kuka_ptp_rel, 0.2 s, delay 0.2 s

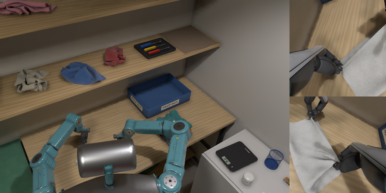R joints 104 32 -108 96 81 -57 65, 521 -95 48, -35 15 -92, 93 14 -34, 0, tips 15 46 123, 22 52 126, 4 45 125. L joints 78 16 -60 62 59 -86 17, 606 116 47, -37 10 -92, -86 34 38, 0, tips 15 -47 123, 22 -53 126, 4 -42 122. Torso joints 264. Base. Camera -462 19 1311, 74 -19 -65, -21 -98 4

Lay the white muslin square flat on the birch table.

R: PTP_REL {A1 -0.31, A2 -0.11, A3 0.06, A4 -0.63, A5 0.22, A6 0.17, A7 -0.55}
L: PTP_REL {A1 0.12, A2 -0.57, A3 -0.06, A4 -1.30, A5 -0.02, A6 0.29, A7 -0.62}
